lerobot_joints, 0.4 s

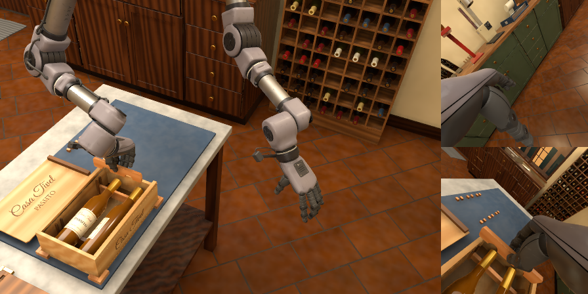R joints -22 21 112 53 -105 -114, 186 -289 150, 0 1 -100, -59 81 1, 3, tips 15 34 124, 21 53 126, 5 52 125, -11 49 122, -28 48 109. L joints 29 -14 50 160 43 -167, 618 15 160, 0 0 -100, -100 0 0, 96, tips 15 12 123, 26 -105 124, 5 -106 125, -16 -106 122, -40 -102 103. Torso joints 682. Base. Camera 1088 -697 1115, -55 50 -68, 64 77 5
{"right_j1.pos": -22.2, "right_j2.pos": 21.1, "right_j3.pos": 112.1, "right_j4.pos": 53.4, "right_j5.pos": -105.2, "right_j6.pos": -113.9, "right_grip.pos": 3, "right_thumb_x.pos": 15.0, "right_thumb_y.pos": 34.4, "right_thumb_z.pos": 124.1, "right_index_x.pos": 20.9, "right_index_y.pos": 53.2, "right_index_z.pos": 125.9, "right_middle_x.pos": 5.0, "right_middle_y.pos": 51.7, "right_middle_z.pos": 124.5, "right_ring_x.pos": -10.9, "right_ring_y.pos": 48.8, "right_ring_z.pos": 121.8, "right_little_x.pos": -28.3, "right_little_y.pos": 48.3, "right_little_z.pos": 109.4, "left_j1.pos": 29.1, "left_j2.pos": -13.5, "left_j3.pos": 49.9, "left_j4.pos": 160.3, "left_j5.pos": 43.4, "left_j6.pos": -167.3, "left_grip.pos": 100, "left_thumb_x.pos": 15.0, "left_thumb_y.pos": 12.0, "left_thumb_z.pos": 123.1, "left_index_x.pos": 25.9, "left_index_y.pos": -105.4, "left_index_z.pos": 124.4, "left_middle_x.pos": 5.0, "left_middle_y.pos": -106.2, "left_middle_z.pos": 125.3, "left_ring_x.pos": -16.1, "left_ring_y.pos": -106.3, "left_ring_z.pos": 121.7, "left_little_x.pos": -39.7, "left_little_y.pos": -102.0, "left_little_z.pos": 103.2, "t1.pos": 682.0, "forward.pos": 0.0, "left.pos": 0.0, "turn_left.pos": 0.0}

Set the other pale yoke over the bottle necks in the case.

{"right_j1.pos": -18.1, "right_j2.pos": 20.8, "right_j3.pos": 107.8, "right_j4.pos": 52.9, "right_j5.pos": -105.8, "right_j6.pos": -115.3, "right_grip.pos": 0, "right_thumb_x.pos": 17.0, "right_thumb_y.pos": 51.2, "right_thumb_z.pos": 118.2, "right_index_x.pos": 20.0, "right_index_y.pos": 40.7, "right_index_z.pos": 120.9, "right_middle_x.pos": 5.0, "right_middle_y.pos": 48.6, "right_middle_z.pos": 122.5, "right_ring_x.pos": -11.0, "right_ring_y.pos": 45.6, "right_ring_z.pos": 120.3, "right_little_x.pos": -28.9, "right_little_y.pos": 49.0, "right_little_z.pos": 109.2, "left_j1.pos": 29.1, "left_j2.pos": -13.5, "left_j3.pos": 49.9, "left_j4.pos": 160.4, "left_j5.pos": 43.5, "left_j6.pos": -167.4, "left_grip.pos": 100, "left_thumb_x.pos": 15.0, "left_thumb_y.pos": 11.9, "left_thumb_z.pos": 123.1, "left_index_x.pos": 25.9, "left_index_y.pos": -105.4, "left_index_z.pos": 124.4, "left_middle_x.pos": 5.0, "left_middle_y.pos": -106.2, "left_middle_z.pos": 125.3, "left_ring_x.pos": -16.1, "left_ring_y.pos": -106.3, "left_ring_z.pos": 121.7, "left_little_x.pos": -39.7, "left_little_y.pos": -102.0, "left_little_z.pos": 103.2, "t1.pos": 682.0, "forward.pos": 0.0, "left.pos": 0.0, "turn_left.pos": 0.0}
